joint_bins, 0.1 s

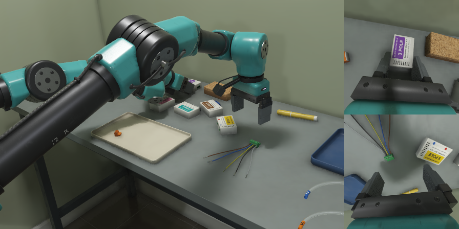R joints 3 64 49 -22 68 25, 822 -337 867, 0 -1 -100, 33 94 -1, 94. L joints -10 89 34 -69 15 -126, 997 20 805, 79 -11 -60, -13 -99 0, 49. Camera -93 -788 1405, 69 56 -46, 59 -80 -8

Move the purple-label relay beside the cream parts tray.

128 128 128 128 128 128 255 128 126 131 126 128 130 107
